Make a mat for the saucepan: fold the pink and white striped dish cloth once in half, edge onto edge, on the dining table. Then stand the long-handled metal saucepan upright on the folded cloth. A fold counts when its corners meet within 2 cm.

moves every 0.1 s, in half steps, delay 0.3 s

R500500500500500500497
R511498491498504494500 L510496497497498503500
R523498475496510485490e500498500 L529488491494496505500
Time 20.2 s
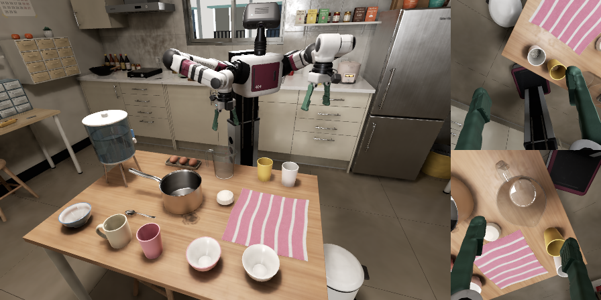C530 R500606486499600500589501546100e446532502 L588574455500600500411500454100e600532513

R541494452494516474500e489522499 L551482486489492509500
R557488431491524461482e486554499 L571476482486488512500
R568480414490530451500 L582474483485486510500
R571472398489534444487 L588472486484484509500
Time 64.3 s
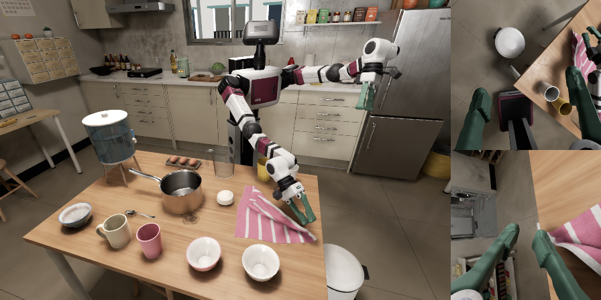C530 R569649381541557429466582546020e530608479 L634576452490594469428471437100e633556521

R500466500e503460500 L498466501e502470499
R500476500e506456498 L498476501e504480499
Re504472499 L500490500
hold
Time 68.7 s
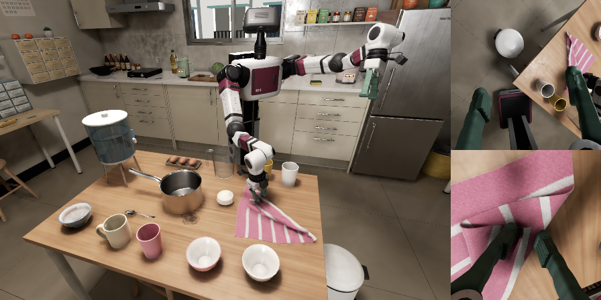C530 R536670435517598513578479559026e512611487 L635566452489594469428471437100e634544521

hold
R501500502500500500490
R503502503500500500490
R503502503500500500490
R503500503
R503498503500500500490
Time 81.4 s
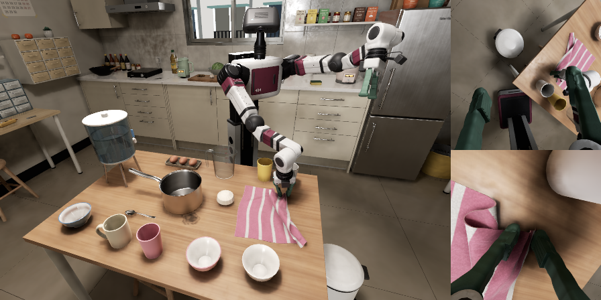C530 R564672441513598516599489490018e535604488 L634566452490594469428471437100e634544521

R501506502502500499494
R508490504500502497500
R519472504499502493500
R526462506499504490495
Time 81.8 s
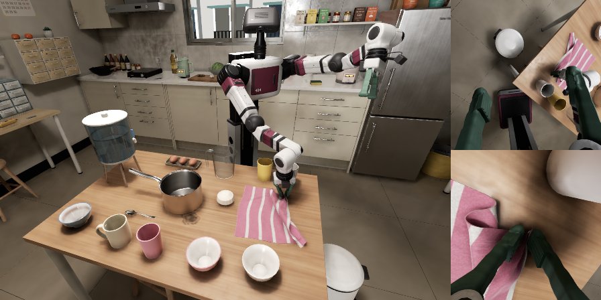C530 R564672441514598516599488491007e535603487 L634566452490594469428471437100e634544521

R532464507499504490500
R538478505499504490500
R545490501498504488500
R547502500498504488500
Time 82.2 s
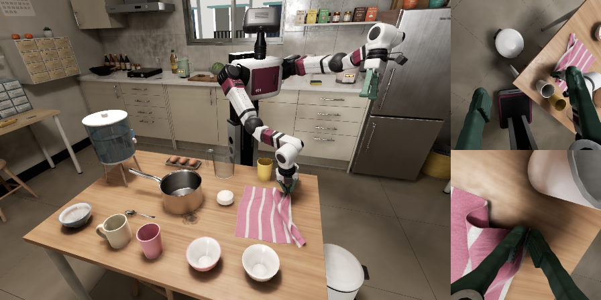C530 R568667442518597515598483489003e533606490 L635566452489594469428471437100e634544521

R543508501499504490500
R540508501498504491500
R534508500498504494500
R518504500499502496500
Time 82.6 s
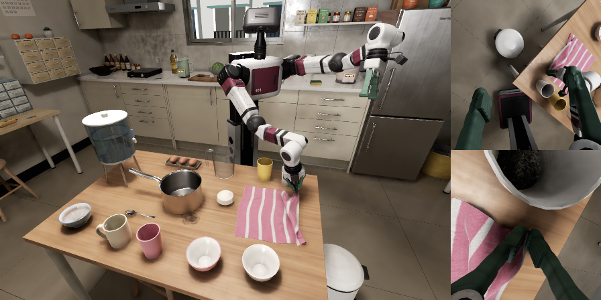C530 R578665442527595514596475486002e536605490 L635566452489594469428471437100e634544521

R506502500
R500500500
hold
hold
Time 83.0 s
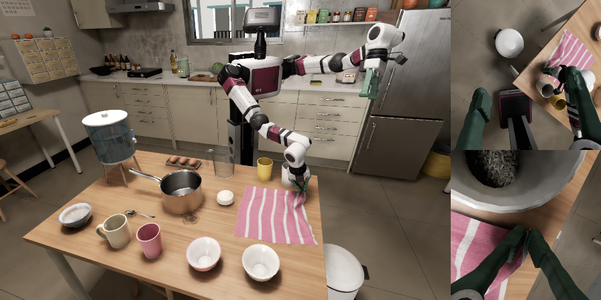C530 R584666442531594512594471484002e540602490 L635566452489594469428471437100e634544521

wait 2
R485484492504498499500
R466468482507496496500
R448458473509494495500
R436458470512492495500
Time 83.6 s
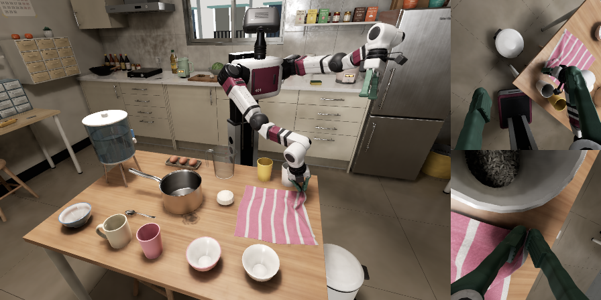C530 R584666442531594512594471484002e540602490 L635566452489594469428471437100e634544521

R424466472513492494500
R417476476512494492500
R414488481508494491500
R412494485507494489500
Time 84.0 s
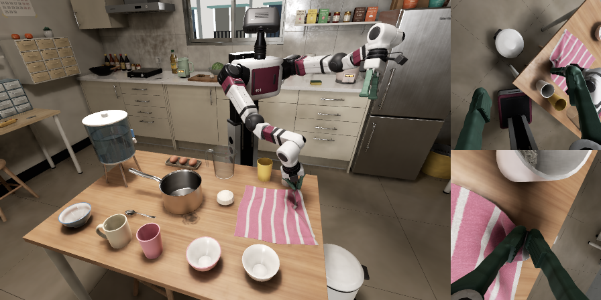C530 R574658437533592520594469486002e532600483 L635566452489594469428471437100e634544521

R412502495509494489500
R413510505511494488500
R418518517511494488500
R424524528511496488500
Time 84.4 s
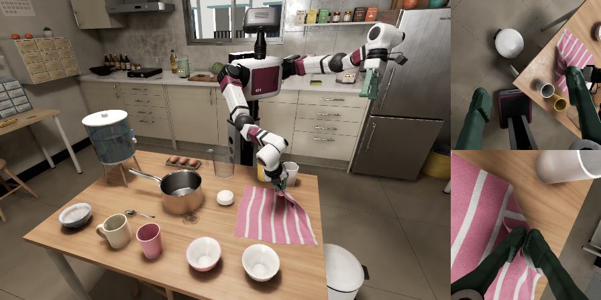C530 R555654433538588527592464488002e519598477 L635566452489594469428471437100e634544521

R439522528509496489500
R458514522506496492500
R479508512503498495500
R494502505502500499500
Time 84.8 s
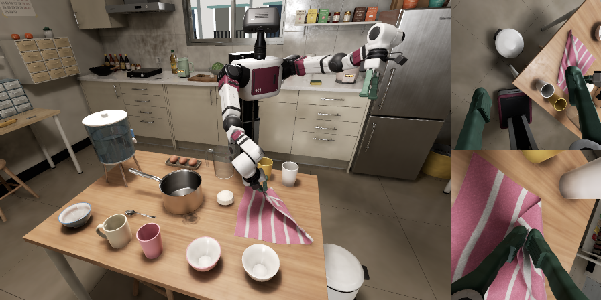C530 R537658436545582536589456488002e506599477 L635566452489594469428471437100e634544521

hold
R502500499
hold
hold
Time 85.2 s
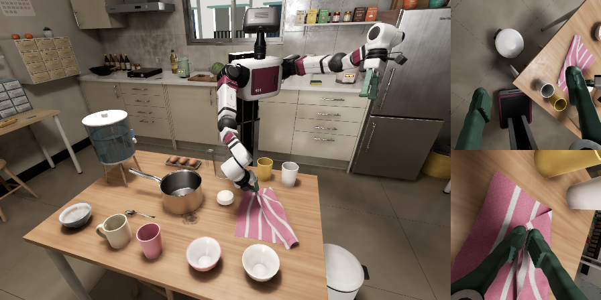C530 R531660439548579539587453488002e502600477 L634566452490594469428471437100e634544521

R496508514502498499500
R492516528504496499500
R490518532504496499500
R489518530504496499500
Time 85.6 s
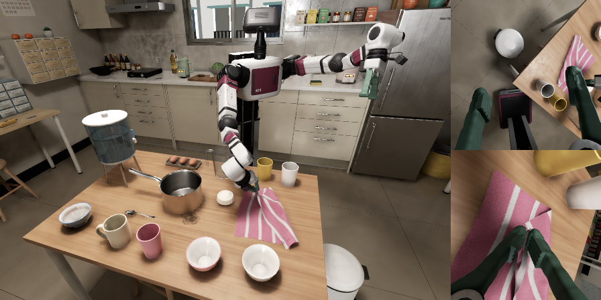C530 R531660439547579539588453488002e503600477 L635566452490594469428471437100e634544521

R490518529507496499500
R492516525506496500500
R496508514
R500502506
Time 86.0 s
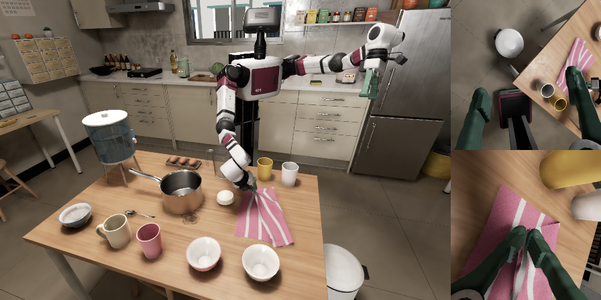C530 R529663444547578543588453490002e499605481 L634566452489594469428471437100e634544521

hold
R500500500
hold
hold
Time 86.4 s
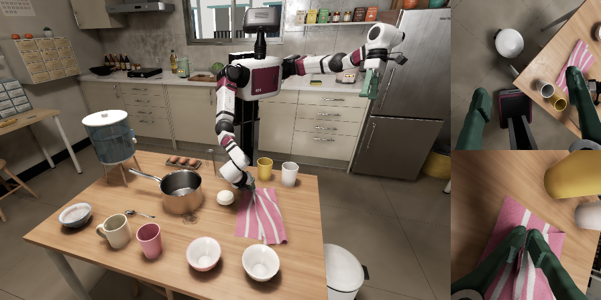C530 R528666448546576546588454490002e499607483 L634566452489594469428471437100e634544521

hold
R498504513502498499500
R497506524503496497500
R495508528504496499500
R495508528504496499500
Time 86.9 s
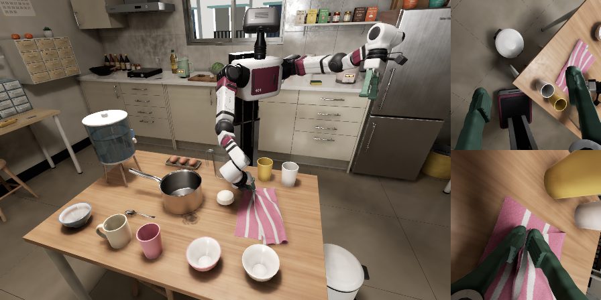C530 R528666448546576546588453490002e499607483 L635566452489594469428471437100e634544521

R496508527
R499506524503498500500
R499504514
R500502506
